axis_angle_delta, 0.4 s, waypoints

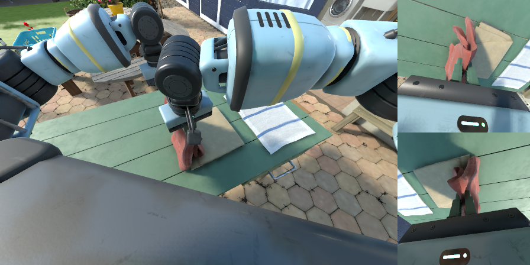R 385 100 1020, 16 3 -99, -64 76 -8, 8. L 513 211 1022, 0 -9 -100, 66 -75 7, 9. Base. Head 14 55. Camera 166 17 1339, 56 14 -82, 24 -97 0

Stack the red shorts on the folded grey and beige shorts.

right position: 7.3 -9.0 -10.2; rotation: 0.72 0.69 -0.06 6.5; gripper: 0.5
left position: 7.4 -9.0 -10.1; rotation: 0.76 0.64 -0.05 6.2; gripper: 0.5
base: 0.0 0.0 0.0
head: -0.1 0.0
